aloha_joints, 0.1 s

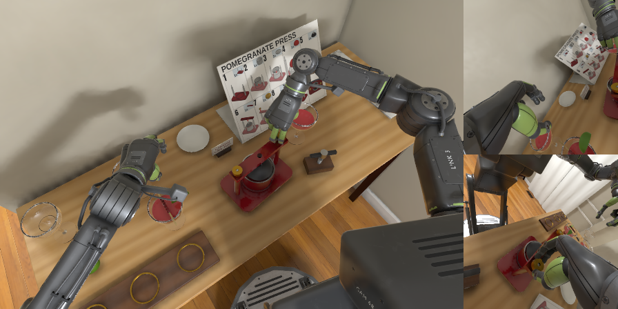R joints 95 25 -97 64 133 -87 -92, 508 -96 194, 2 1 -100, -61 79 0, 20, tips 15 30 124, 25 65 125, 5 65 125, -9 41 58, -21 40 53. L joints 111 79 -94 126 73 -53 36, 470 261 308, 30 -10 -95, -89 32 -31, 44, tips 15 -18 124, 24 -77 125, 7 -76 125, -10 -41 66, -21 -40 59. Torso joints 457. Base. Camera 96 190 915, 48 -15 -87, -33 -94 -2
[1.934, 1.384, -1.645, 2.200, 1.278, -0.920, 0.624, 0.46, 0.015, -0.018, 0.124, 0.024, -0.077, 0.125, 0.007, -0.076, 0.125, -0.010, -0.041, 0.066, -0.021, -0.040, 0.059, 1.658, 0.443, -1.686, 1.111, 2.320, -1.520, -1.606, 0.21, 0.015, 0.030, 0.124, 0.025, 0.065, 0.125, 0.005, 0.065, 0.125, -0.009, 0.041, 0.058, -0.021, 0.040, 0.053, 0.457, 0.000, 0.000, 0.000]

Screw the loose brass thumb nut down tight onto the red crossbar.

[1.932, 1.385, -1.647, 2.199, 1.277, -0.917, 0.623, 0.46, 0.015, -0.018, 0.124, 0.024, -0.077, 0.125, 0.007, -0.077, 0.125, -0.010, -0.040, 0.066, -0.021, -0.040, 0.060, 1.708, 0.607, -1.742, 1.373, 2.281, -1.162, -1.160, 0.06, 0.018, 0.061, 0.111, 0.021, 0.049, 0.119, 0.006, 0.049, 0.118, -0.010, 0.041, 0.057, -0.021, 0.040, 0.052, 0.458, 0.000, 0.000, 0.000]
